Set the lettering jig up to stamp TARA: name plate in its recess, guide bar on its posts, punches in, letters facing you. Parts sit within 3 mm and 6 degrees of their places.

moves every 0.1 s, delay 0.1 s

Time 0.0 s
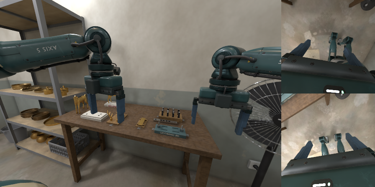C515 R559551328500600500588500453110e592510261 L471541327500600500589500454110e403506302 E529515

hold
B502501501
B507505502
B514510504
B521515507
B528519509
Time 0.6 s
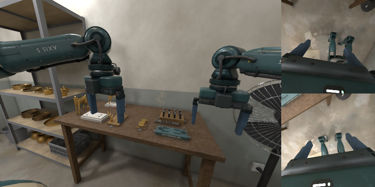C515 R559551328500600500588500453110e592510260 L471541327500600500589500454110e404506301 E529515

B534523510
B539527512
B543530514
B547533515
B550534515
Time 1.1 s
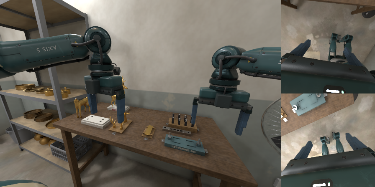C515 R559551328500600500588500453110e593510257 L471541327500600500589500454110e404506299 E529515

B552536516
B553537517
B553537517
B552537517
B551536516
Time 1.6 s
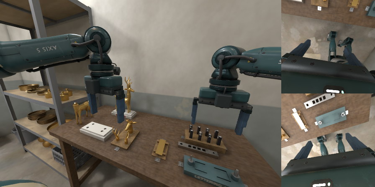C515 R559551328500600500588500453110e593510257 L471541327500600499589500454110e404506299 E529515

B549534515
B545531514
B541528513
B537525512
B531522510
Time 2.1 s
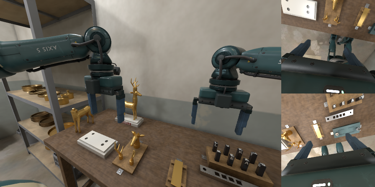C515 R559551328500600500588499453110e593510258 L471541327500600499589500454110e404506300 E529515

B525518508
B519513506
B512508504
hold
hold
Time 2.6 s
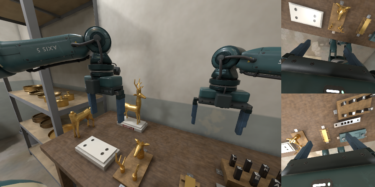C515 R559551328500600500588499453110e592510260 L471542327500600499589500454110e403506301 E529515

hold
hold
hold
E494502
E474510
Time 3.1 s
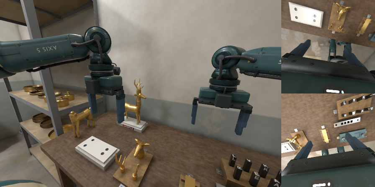C515 R559551328500600500589500453110e592510261 L471541327500600500589500454110e403506302 E529515

E444522
E410535
E383546
E367552
E363553
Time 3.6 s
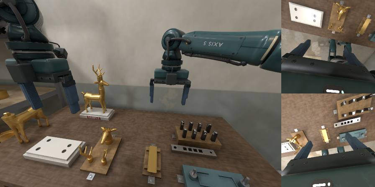C524 R517548343500600500600500492110e573507295 L436539307500600499600500492110e384503257 E505524

E372549
E394541
E426529
hold
hold
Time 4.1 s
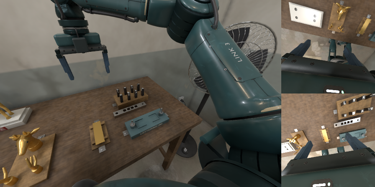C538 R452544334500600500587500549110e525503325 L405534259500600499587500549110e389499189 E471537

hold
hold
hold
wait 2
R500504494500500500460
R500509486500500500460
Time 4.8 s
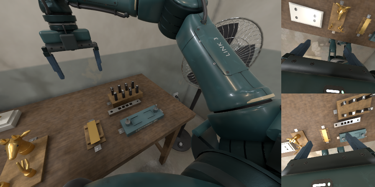C538 R448544332500600500585500552109e522502326 L404534256500600499585500552110e391499185 E469538

R501517474500500500460
R502525464500500500462
R501534462
R501540466e497505503
R501545477499500500500e496509504
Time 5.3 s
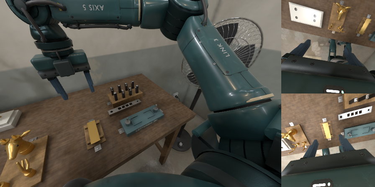C538 R449558316500600501585499552064e523503328 L404534256500600499585500552110e391499185 E469538

R500546488e495514507
R500545496e494517508
R500543499e494516507
R500537500
R500529500
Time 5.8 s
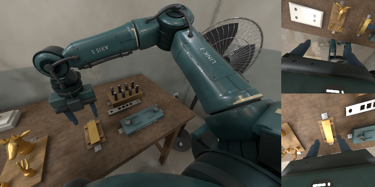C538 R449582311500600500585500552058e520511331 L404534256500600499585500552110e391499185 E469538

R500519500
R500511500
R500505500
hold
hold
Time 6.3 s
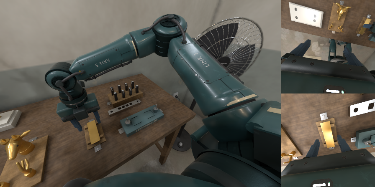C538 R449590311500600500585500552058e519515332 L404534256500600499585500552110e391499185 E469538

R501504499
R502510497
R501516498
R500518499
R500516499
R500512500
